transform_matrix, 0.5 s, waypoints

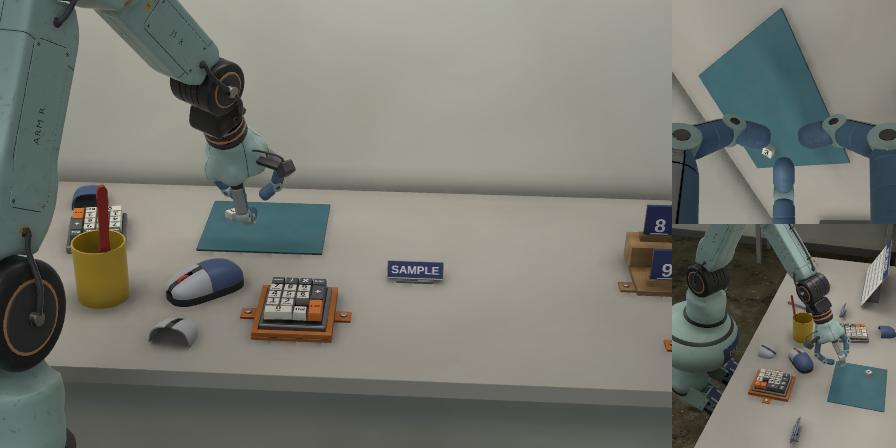R 479 -184 873, 41 -14 -90, -47 81 -35, 25, tips 0 -20 133, 18 11 133, -18 10 132. Base. Camera -994 -470 1592, 89 10 -45, 11 -99 0
matrix: -0.778 -0.474 0.412 0.479 -0.569 0.810 -0.143 -0.184 -0.266 -0.346 -0.900 0.873; gripper: 0.025; thumb: 0.000 -0.020 0.133; index: 0.018 0.011 0.133; middle: -0.018 0.010 0.132
base: 0.000 0.000 0.000

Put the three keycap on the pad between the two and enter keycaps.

matrix: -0.675 -0.732 0.087 0.567 -0.736 0.677 -0.015 -0.132 -0.048 -0.074 -0.996 0.830; gripper: 0.024; thumb: 0.000 -0.021 0.133; index: 0.017 0.010 0.132; middle: -0.017 0.010 0.132
